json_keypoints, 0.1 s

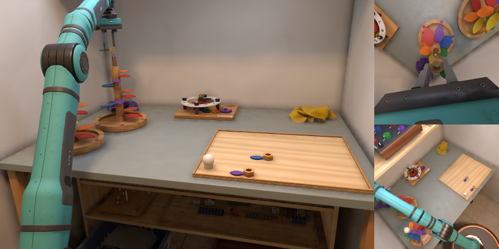R 872 137 374, 0 0 -100, -84 54 0, 32. Base. Camera -456 -512 456, 93 22 -31, 21 -98 -4
{"arm": {"points": [872.8, 137.1, 493.6, 894.1, 123.0, 373.6, 850.6, 150.6, 373.7]}, "base": [0.0, 0.0, 0.000]}

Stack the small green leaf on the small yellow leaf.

{"arm": {"points": [861.5, 123.0, 478.0, 883.0, 109.9, 358.1, 841.1, 136.5, 357.9]}, "base": [-0.1, -0.1, 0.000]}
